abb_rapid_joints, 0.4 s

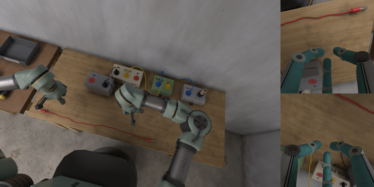R joints 92 19 -89 107 -135 122 144, 461 -64 131, 9 -14 -99, 16 98 -13, 20, tips 0 -23 146, 13 8 147, -14 8 147. L joints 98 60 -91 122 -127 117 132, 416 303 154, 3 7 -100, -33 94 6, 20, tips 0 23 147, 14 -8 146, -13 -8 147. Torso joints 372. Base. Camera 232 -69 898, 39 -1 -92, 24 -96 11
T_ROB_R: MoveAbsJ [92.4,19.2,-89.2,107.0,-135.4,122.4,143.9], vmax, fine, tool0;
T_ROB_R: g_MoveTo 20.1;
T_ROB_R: Set_thumb [0.0,-22.9,146.3];
T_ROB_R: Set_index [13.3,7.5,146.6];
T_ROB_R: Set_middle [-13.8,7.8,146.7];
T_ROB_L: MoveAbsJ [98.2,59.7,-91.3,122.1,-126.7,117.4,131.8], vmax, fine, tool0;
T_ROB_L: g_MoveTo 20.1;
T_ROB_L: Set_thumb [0.0,23.0,146.7];
T_ROB_L: Set_index [13.5,-7.8,146.5];
T_ROB_L: Set_middle [-13.5,-7.7,146.7];
Set_torso [371.8];
Set_base [0.0,0.0,0.0];

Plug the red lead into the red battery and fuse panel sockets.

T_ROB_R: MoveAbsJ [94.0,13.7,-102.5,118.0,-135.6,133.5,147.2], vmax, fine, tool0;
T_ROB_R: g_MoveTo 19.8;
T_ROB_R: Set_thumb [0.0,-22.8,146.2];
T_ROB_R: Set_index [13.1,7.6,145.9];
T_ROB_R: Set_middle [-13.8,7.7,146.0];
T_ROB_L: MoveAbsJ [100.1,55.3,-110.2,129.4,-143.3,130.7,130.1], vmax, fine, tool0;
T_ROB_L: g_MoveTo 20.0;
T_ROB_L: Set_index [14.0,-7.6,146.1];
T_ROB_L: Set_middle [-13.8,-7.5,146.3];
Set_base [0.0,0.2,0.0];
